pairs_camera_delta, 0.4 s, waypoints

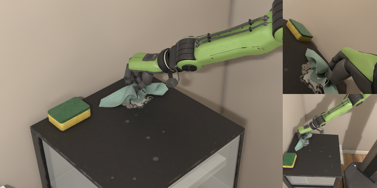R -18 -22 1317, -22 61 77, -86 -49 14, 0, tips 18 41 123, 22 57 126, 5 49 127, -12 47 122. Camera 768, -2 -81 -58

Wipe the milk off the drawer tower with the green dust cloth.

position x=-20 y=-12 z=+23 rotation rx=+0.1 ry=+3.7 rz=+2.0 thumb thumb_x=+0 thumb_y=+22 thumb_z=-10 index index_x=-1 index_y=-15 index_z=-6 middle middle_x=+0 middle_y=-11 middle_z=-6 ring ring_x=+0 ring_y=+1 ring_z=+0
